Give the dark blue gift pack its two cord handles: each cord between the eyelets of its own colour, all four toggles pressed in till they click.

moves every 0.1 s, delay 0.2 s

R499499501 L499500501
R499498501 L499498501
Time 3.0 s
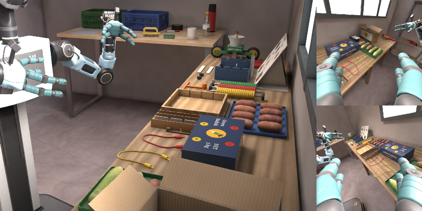C522 R424567478569525568563527427112t519434631i519566631m481566631r481434631e338602474 L459565611525526407406485470112t519566631i519434631m481434631r481566631e430623679

R499493501e501493500 L499493501e500493500
R499486500e501486500 L499486500e500486500
R499478500e501478500 L499478500e500479500
R498471500e502473500 L498471500e501472501
R498467501e502469500 L499466501e503467502
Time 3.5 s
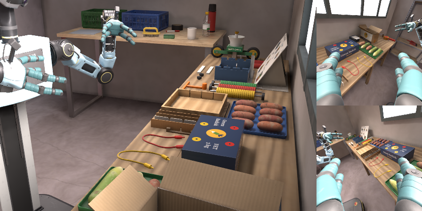C522 R424565478569525568563527427112t519434631i519566631m481566631r481434631e338600474 L460563611525526407406485470112t519566631i519434631m481434631r481566631e430622679

R499466501e502469500 L499466501e502467502
R499469501e501470500 L499469501e501469501
R499470501e501471500 L499471500e500471500
R499471500e500471500 L499472500e500472500
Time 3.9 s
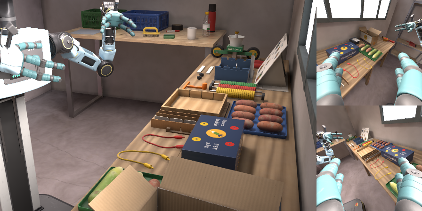C522 R424555478569525568563527427112t519434631i519566631m481566631r481434631e338591474 L459553611525526407406485470112t519566631i519434631m481434631r481566631e430612680

R499471500e501472500 L499472500e500472500
R499472500e501472500 L498472501e500472500
R499473501e501473500 L498472501e500473500
R499473501e500474500 L499473501e500474500
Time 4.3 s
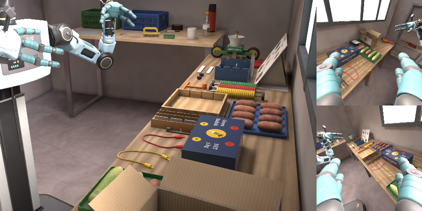C522 R424545478569525568563527427112t519434631i519566631m481566631r481434631e338581474 L460544611525526407406485470112t519566631i519434631m481434631r481566631e430602680

R498475501e500475500 L499474501e499475500
R498474501e500474500 L499474500e499474500
R499472500e501473500 L499472500e500473500
R499473500e501473500 L499474500e499474499
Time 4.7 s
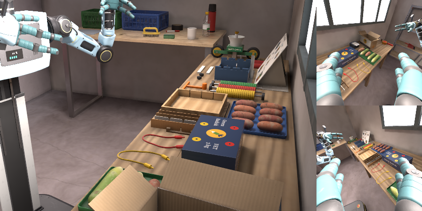C522 R424537478569525568563527427112t519434631i519566631m481566631r481434631e338573474 L459535611525526407406485470112t519566631i519434631m481434631r481566631e430594680

R499478501e499476501 L499478501e497479497
R499486501e498483501 L499486501e497486497
hold
hold
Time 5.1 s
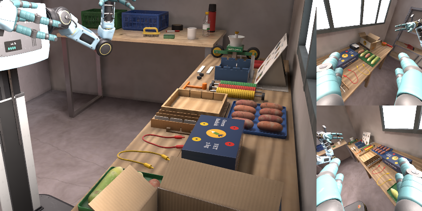C522 R424529478569525568563527427112t519434631i519566631m481566631r481434631e338564474 L460527611525526407406485470112t519566631i519434631m481434631r481566631e430585680

hold
hold
R499502503502501502500t500512500i500488500m500488500r500512500 L500501500500499503500t500488500i500512500m500512500r500488500
R499508506504503505500 L501504500499498506500
R499516511507505509500t500511500i500489500m500489500r500511500 L504509499499496511500t500489500i500511500m500511500r500489500
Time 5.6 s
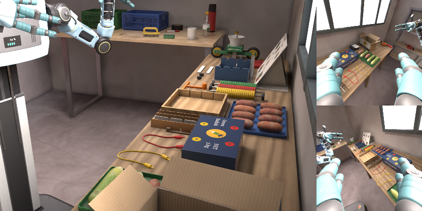C522 R424527478569525568563527427112t519434631i519566631m481566631r481434631e338562474 L460525611525526407406485470112t519566631i519434631m481434631r481566631e430584679

R500522514509508513500t500510499i500490499m500490499r500510499 L507512498499495515500t500489499i500510499m500510499r500490499
R500527517511509516500t500511500i500490500m500490500r500510500 L509515497498494519500t500489500i500511500m500511500r500489500
R500529518513510517500t500511500i500489500m500489500r500511500 L509517496498493521500t500489500i500511500m500511500r500489500
R500530519514511517500t500512500i500489500m500489500r500511500 L510518496498492522500t500488500i500512500m500512500r500488500
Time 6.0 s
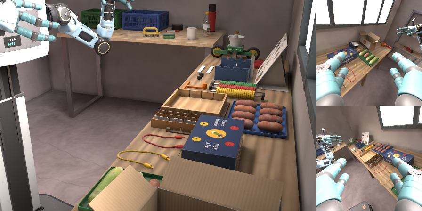C522 R424531480570526567557536426089t519448631i519553632m481553632r481447632e334565475 L461528611526528408409475467090t519553631i519447631m481447631r481553631e429584679

R500530519514511517500t500511500i500489500m500489500r500511500 L510518496498492522500t500488500i500512500m500512500r500488500
R500530519514511517500t500511500i500489500m500489500r500511500 L509518496498492522500t500488500i500511500m500511500r500489500
R500529519514511517500t500512500i500489500m500489500r500511500 L509518496498491522500t500488500i500512500m500512500r500488500
R500529518514512517500t500511500i500488500m500488500r500512500 L508518495498491522500t500493500i500512500m500512500r500488500
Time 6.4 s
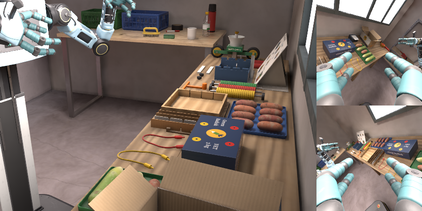C522 R425541486573530562539557427063t519462631i519541631m481541631r481459631e327568475 L465534609526533409420454461062t519538631i519460631m481460631r481540631e426585680

R499528518514512517500t500505500i500489500m500489500r500511500 L508517495498491522500t500495500i500506500m500506500r500494500
R499528518514512517500t500504500i500494500m500494500r500506500 L507517495498490522500t500496500i500505500m500505500r500495500
R499527517514512517500t500504499i500496499m500496499r500504499 L507516495498490521500t500496499i500505499m500505499r500495499
R499527517514513516500t500501500 L507516495498490521500t500489497i500516496m500516496r500484496
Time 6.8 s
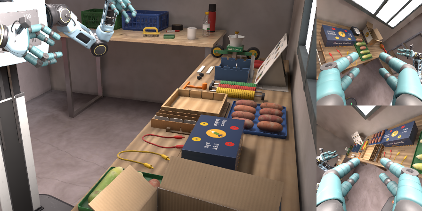C522 R425551492574534557517573434038t519474631i519528632m481528632r481472632e320570476 L468540608526537411439435455039t519527631i519472631m481472631r481528631e425586681

R499526517514513516500 L507517495498490521500t500496499i500506499m500506499r500494499
R499525517515513515500t500499500 L506516495498490521500t500502501i500499501m500499501r500501501
R499525516515513515500 L506516495498489521500i500494502m500494502r500506502
R499524516515514515500 L505516494498489521500i500495501m500495501r500505501
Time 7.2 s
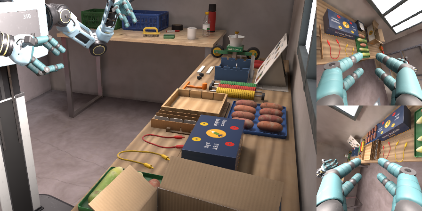C522 R426560497576539552494584446032t519476631i519524631m481524631r481476631e314569477 L470546606526542413462422451021t519519629i519482629m481482629r481518629e424585683

R498524516514514515500 L505516494498489521500
R498523515514514514500 L504515494498489521500
R498523515515514514500 L504515494498488521500
R498522515515514514500 L504515493498488520500
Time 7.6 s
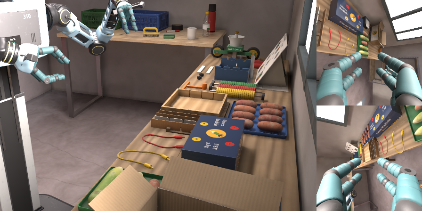C522 R426569502576543548472589464033t519476631i519524631m481524631r481476631e311568477 L473551604526546415487414450032t519524631i519476631m481476631r481524631e423585684

R498522515515515514500 L503515493498488520500
R498521515515515514500 L503514493498488520500
R498521514515515514500 L502514493498488520500
R498520514515515513500 L502514493498487520500
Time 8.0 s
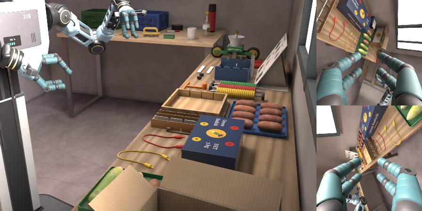C522 R426576507577548543454588485033t519476631i519524631m481524631r481476631e309567477 L474556601525550417514414452032t519524631i519476631m481476631r481524631e423584685

R498520513514516513500 L502514493498487520500
R497519514514516513500 L502514493498487520500
R497519513515516513500 L501513493497487520500
R497518513515516512500 L500513492497487519500
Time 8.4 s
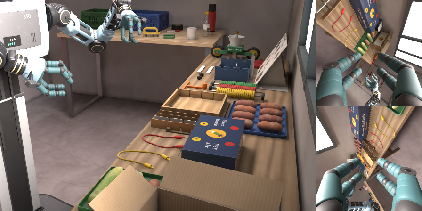C522 R426583511576552538441580509033t519476631i519524631m481524631r481476631e309567477 L475561599525554420540419458032t519524631i519476631m481476631r481524631e423582685

R497518513515517512500 L500513492498486519500
R497517513514517512500 L500513492498486519500
R497517512514517512500 L499512492498486519500
R497516512514517511500 L499513492498486519500
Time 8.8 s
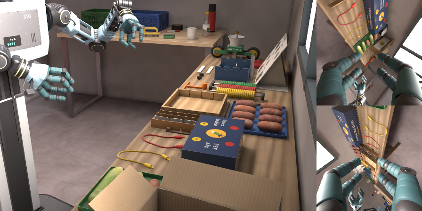C522 R425590515575557534434568533033t519476631i519524631m481524631r481476631e310570478 L476566596524558422563430467032t519524631i519476631m481476631r481524631e424581686

R497516512515518511500 L499512491498486519500
R497516512515518511500 L498512491498486518500
R497515512514518511500 L498512491498485518500
R497515511514518510500 L497512491498485518500
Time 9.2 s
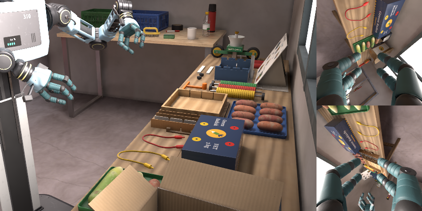C522 R424595519574561529435552555033t519476631i519524631m481524631r481476631e312574479 L476570594523561425581445480032t519524631i519476631m481476631r481524631e426579686

R496514511514518510500 L497511491498485518500
R496514510514519510500 L496511491498485518500
R496513510514519510500 L496510490498485518500
R496513510514519510500 L496511490498484518500
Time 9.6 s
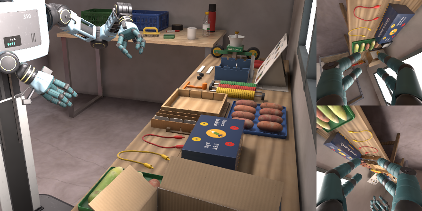C522 R424601522572565524443534575033t519476631i519524631m481524631r481476631e314580482 L476575591523565427593463496032t519524631i519476631m481476631r481524631e427578686

R496512510513519509500 L496510490498484518500
R496512509513518509500 L495510491498485517500
R496510509512517508500 L495509491498486515500
R497508507510514506500 L496507493499489512500
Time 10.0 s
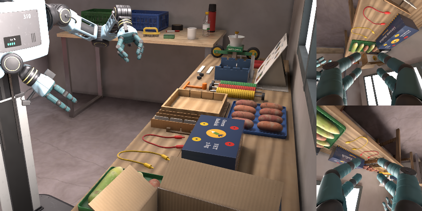C522 R423605526569569520459516590033t519476631i519524631m481524631r481476631e316586485 L475578587522568430598483513032t519524631i519476631m481476631r481524631e430576685

R497506505507511505500 L497505495499492509500
L497502497500495506500
R498501502
L498500499500499501500
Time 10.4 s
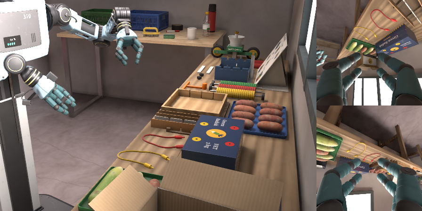C522 R422608528567572517474502597033t519476631i519524631m481524631r481476631e318590489 L474581585521570432596498527032t519524631i519476631m481476631r481524631e431576684

hold
hold
hold
hold
hold
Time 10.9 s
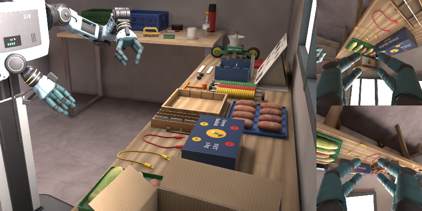C522 R422609528566573516476500597033t519476631i519524631m481524631r481476631e319591489 L473582584520571432596500529032t519524631i519476631m481476631r481524631e432576683

L498498501
R498499500
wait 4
B504503500
B511509500
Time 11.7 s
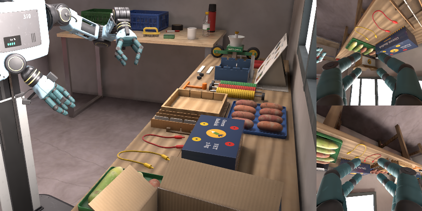C522 R422609528566573516476500597033t519476631i519524631m481524631r481476631e318591489 L473581584520571432596500529032t519524631i519476631m481476631r481524631e432576683

B518516500
B525522500
B533528500
B539533500
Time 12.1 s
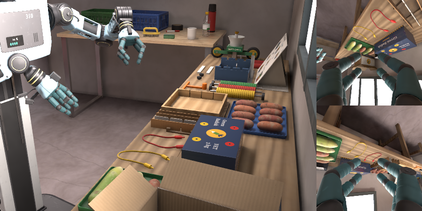C522 R426608529567573516476500597033t519476631i519524631m481524631r481476631e324591490 L477581585521571432596500529032t519524631i519476631m481476631r481524631e437576684

B543537500
B546540500
B549542500
L499500501 B551543500
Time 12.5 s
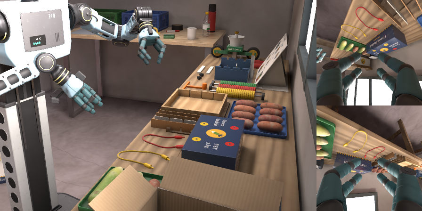C522 R448609532566573516476500597033t519476631i519524631m481524631r481476631e345591493 L500581588520571432596500529032t519524631i519476631m481476631r481524631e458576687

B552544500
B551544500
B549542500
B546539500
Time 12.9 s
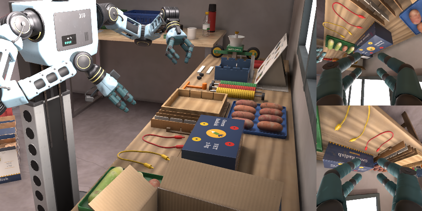C522 R477609535566573516476500597033t519476631i519524631m481524631r481476631e374591497 L529581592520571432596500529032t519524631i519476631m481476631r481524631e487576690

B542536500
B537532500
B531527500
B525521501
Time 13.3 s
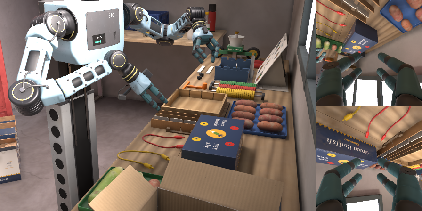C522 R504609539566573516476500597033t519476631i519524631m481524631r481476631e400590500 L556582595520571432596500529032t519524631i519476631m481476631r481524631e513576694

B518515500
B510508500
hold
hold
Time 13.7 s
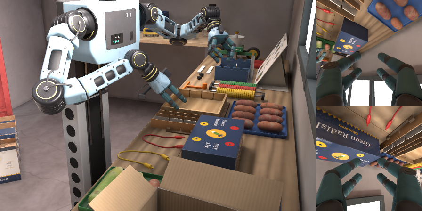C522 R519609541566573516476500597033t519476631i519524631m481524631r481476631e415590502 L571582597520571432596500529032t519524631i519476631m481476631r481524631e528576696

hold
hold
hold
hold
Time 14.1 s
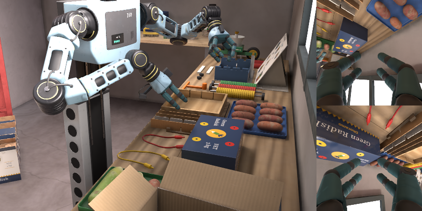C522 R519608541566573516476500597033t519476631i519524631m481524631r481476631e416590502 L570581597521571432596500529032t519524631i519476631m481476631r481524631e529576696

hold
hold
R495506499500500499500t500502500i500498500m500498500r500502500
R493515499501500498500t500505499i500492499m500492499r500508499
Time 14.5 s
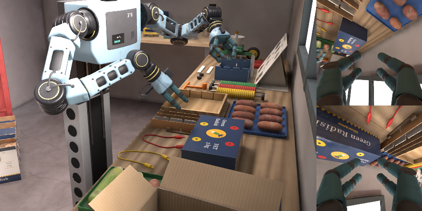C522 R519609541566573516476500597033t519476631i519524631m481524631r481476631e416591502 L571582597520571432596500529032t519524631i519476631m481476631r481524631e529576696

R489528498501500497500t500502500i500498500m500498500r500502500
R486539498501500496500t500508498i500488497m500488497r500512497
R487547498501500495500t500499501i500502501m500502501r500498501
R491552499501500495500
